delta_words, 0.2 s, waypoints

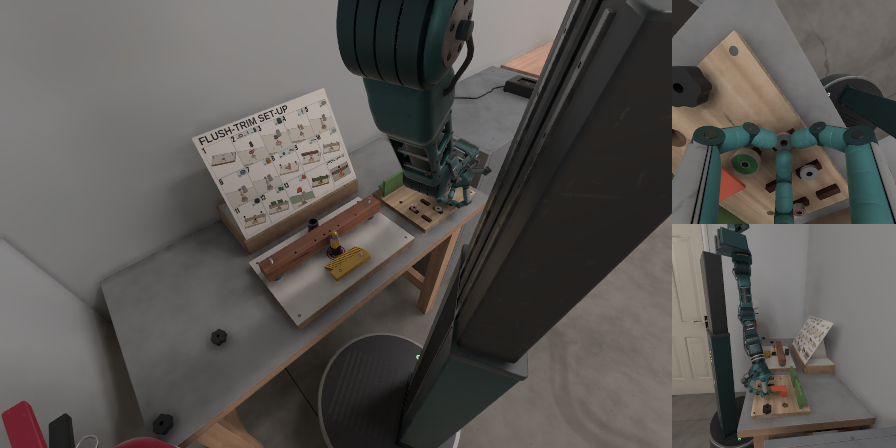R 343 704 754, 0 100 0, -44 0 -90, 18, tips 0 -17 136, 16 9 135, -14 8 136. Base. Camera 709, -3 72 69, 100 5 0

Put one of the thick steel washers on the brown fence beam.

R up 8 near 1 close 2t500500501i499500500m502500499 B500500500
